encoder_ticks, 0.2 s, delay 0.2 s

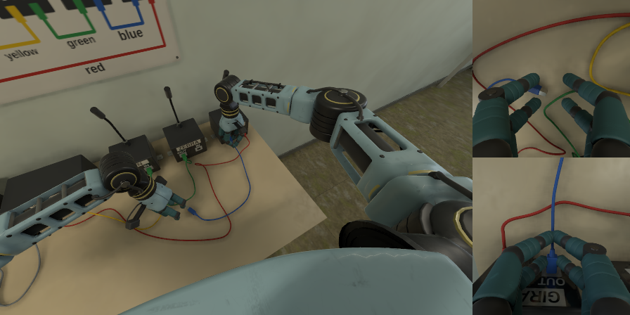R joints 79 21 -93 61 87 -84 -64, 557 -141 45, -9 -2 -100, -24 97 1, 0, tips 18 -2 131, 19 7 132, -19 13 131, -19 -11 130. L joints 52 50 -72 123 -106 84 122, 345 113 49, -11 -20 -97, 58 78 -23, 27, tips 19 22 131, 19 -22 131, -19 -22 131, -19 22 131. Torso joints 650. Base. Head -17 55. Camera 123 -21 580, 55 -17 -82, -29 -96 0
2947,2289,991,2739,3037,1096,1319,0,18,-2,131,19,7,132,-19,13,131,-19,-11,130,2635,2621,1234,3446,837,3003,3431,27,19,22,131,19,-22,131,-19,-22,131,-19,22,131,650,0,0,2048,1854,2675

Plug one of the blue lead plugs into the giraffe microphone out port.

2946,2290,991,2741,3037,1096,1320,20,18,-18,131,19,18,131,-19,19,131,-19,-19,131,2632,2766,1252,3485,679,2950,3454,28,19,22,131,19,-22,131,-19,-22,131,-19,22,131,650,0,0,2048,1853,2675
